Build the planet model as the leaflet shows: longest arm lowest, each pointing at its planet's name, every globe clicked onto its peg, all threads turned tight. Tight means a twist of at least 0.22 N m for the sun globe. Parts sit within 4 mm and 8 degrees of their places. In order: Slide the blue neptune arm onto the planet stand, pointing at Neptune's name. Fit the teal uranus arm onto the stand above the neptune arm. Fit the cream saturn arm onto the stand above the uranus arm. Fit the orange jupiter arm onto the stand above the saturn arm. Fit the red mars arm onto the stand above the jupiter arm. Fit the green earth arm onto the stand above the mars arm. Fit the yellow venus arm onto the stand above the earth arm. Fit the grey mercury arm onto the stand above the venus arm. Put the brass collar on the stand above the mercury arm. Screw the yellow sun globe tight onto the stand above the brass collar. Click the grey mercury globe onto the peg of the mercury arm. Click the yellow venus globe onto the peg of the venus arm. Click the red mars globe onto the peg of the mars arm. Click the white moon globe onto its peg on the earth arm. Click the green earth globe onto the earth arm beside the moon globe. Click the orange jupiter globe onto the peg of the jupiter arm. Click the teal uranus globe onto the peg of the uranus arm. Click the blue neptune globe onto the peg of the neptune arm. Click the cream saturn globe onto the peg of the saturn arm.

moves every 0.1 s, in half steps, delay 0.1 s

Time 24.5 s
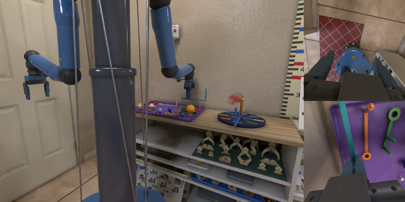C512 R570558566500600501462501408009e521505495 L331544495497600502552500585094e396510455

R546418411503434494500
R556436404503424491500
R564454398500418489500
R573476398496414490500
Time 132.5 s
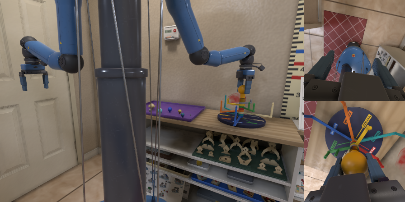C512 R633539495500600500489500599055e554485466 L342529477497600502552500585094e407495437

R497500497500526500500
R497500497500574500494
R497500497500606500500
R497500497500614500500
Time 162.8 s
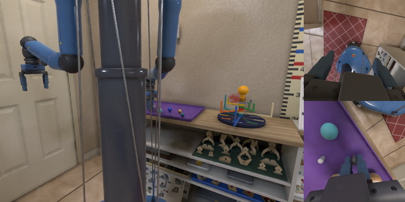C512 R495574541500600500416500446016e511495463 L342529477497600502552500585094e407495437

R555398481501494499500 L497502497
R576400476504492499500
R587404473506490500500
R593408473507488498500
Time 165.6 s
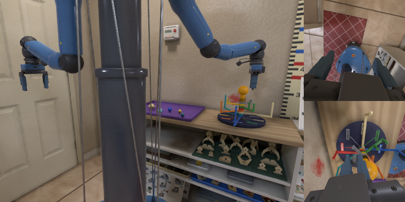C512 R648537497500600500462500408016e567477469 L342529477497600502552500585094e407495437

R497526497
R497514497
R496504496
hold
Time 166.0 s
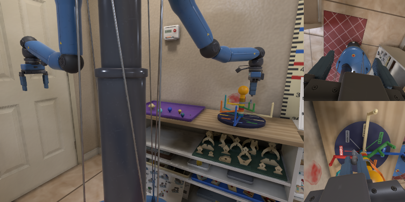C512 R648542497500600500462500408016e567477469 L342529477497600502552500585094e407495437

hold
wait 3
R497498497
hold
hold
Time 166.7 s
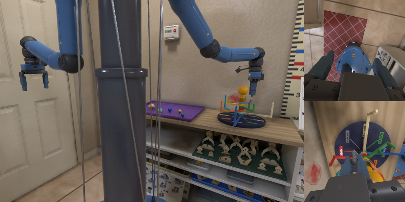C512 R648542497500600500462500408016e568476469 L342529477497600502552500585094e407495437

hold
R494510497500498500500
R493518499
R494516500
R496510499
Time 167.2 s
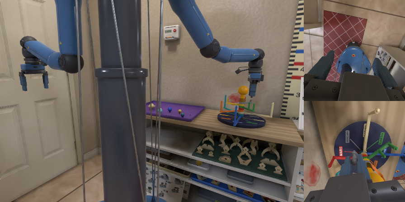C512 R648544498500600500462500407016e568476470 L342529477497600502552500585094e407495437

R496506496
R496506496
R497504497
R499500499
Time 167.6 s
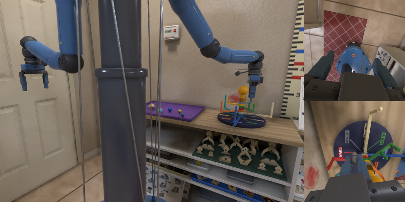C512 R647548498500600500462500407016e568476470 L342529477497600502552500585094e407495437

hold
R500498497
hold
hold
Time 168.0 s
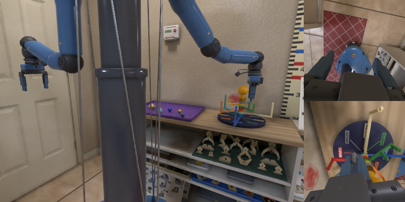C512 R647548498500600500462500407016e569475470 L342529477497600502552500585094e407495437

R500502497
R501504499
R501506499
R501508499501500496500
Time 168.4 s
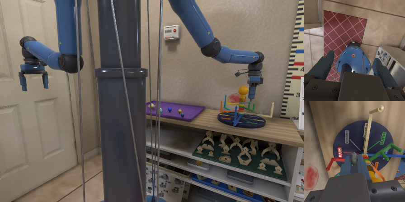C512 R647548498499600500462499407017e569475470 L342529477497600502552500585094e407495437

hold
hold
R503492497
R501482496501500499500
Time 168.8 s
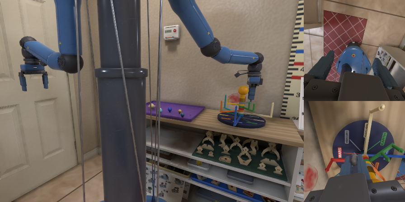C512 R647549498499600500463500407016e569475470 L342529477497600502552500585094e407495437

R501480496
hold
hold
hold
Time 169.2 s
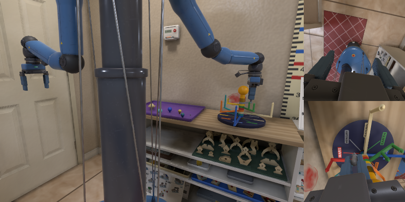C512 R647549498499600500463499407016e568476470 L343528477497600502552500585094e407496437

R500480497500500497520
hold
hold
hold
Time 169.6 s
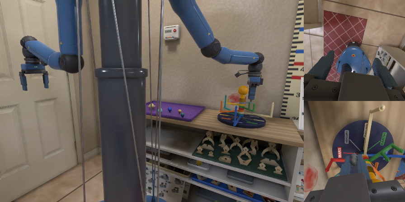C512 R647549498499600499463499407016e569475470 L343528477497600502552500585094e407496437

hold
R491492495501500499500
R496494496
R497482497
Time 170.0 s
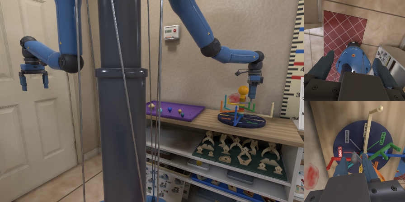C512 R647547498500600500463500407036e568476470 L342529477497600502552500585094e407495437

R497462497500500500500
R497428497
R497402497
R491412497
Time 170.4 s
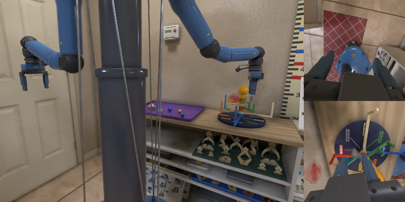C512 R648538498500600500463500407036e567477470 L342529477497600502552500585094e407495437

R484436502500496500500
R461468509500486500500
R431492520500478500500
R400502529500470500500
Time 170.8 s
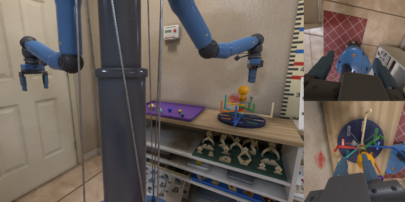C512 R642524500501600500469500405036e561481470 L342529477497600502552500585094e407495437

R380506535500464500500
R373518536501460501500
R373534536500460503500
R380552535499462501500
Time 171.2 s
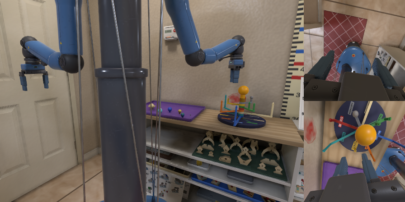C512 R620525507501600500493501400036e547488469 L342529477497600502552500585094e407495437

R385564533499464501500
R388568533500466503500
R389568532501466501500
R387568531501464501500
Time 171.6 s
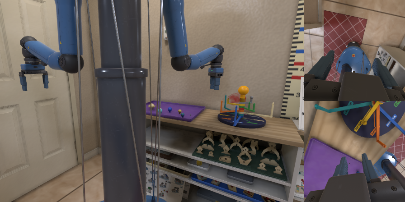C512 R594538515500600499521499402036e529494464 L342529477497600502552500585094e407495437

R386566532501464501500
R388566533501466501500
R388568533501466501500
R389568532501466501500
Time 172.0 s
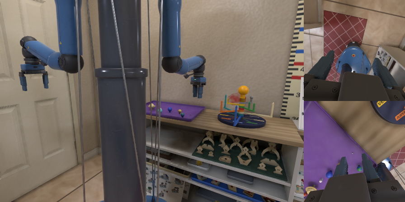C512 R570553523500600499546500411036e518495457 L342529477497600502552500585094e407495437

R399562530501468501500
R425544520501476501500
R455524512503486500500
R475514506
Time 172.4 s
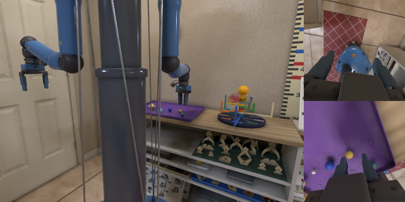C512 R550565530500600499565500424036e515495454 L342529477497600502552500585094e407495437

R486508503500498500500
R493504499
hold
hold
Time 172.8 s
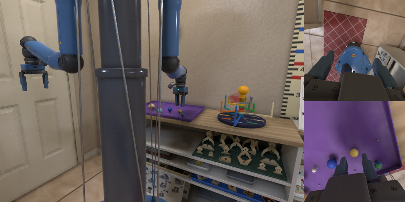C512 R546567531500600500568500426036e515495454 L342529477497600502552500585094e407495437

hold
R497516500
R497534500
R497544500
R497544497
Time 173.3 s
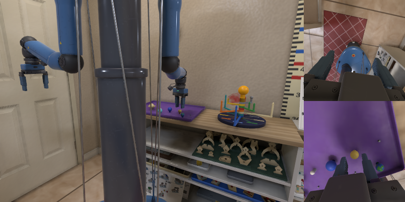C512 R546571531500600500568500426036e515495455 L342529477497600502552500585094e407495437

R497532497
R497516497
R497506497
hold
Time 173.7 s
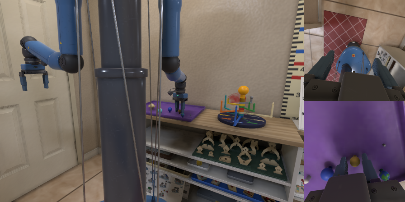C512 R546578531500600499568500426036e516495457 L342529477497600502552500585094e407495437

hold
R499500499501500501464
hold
hold
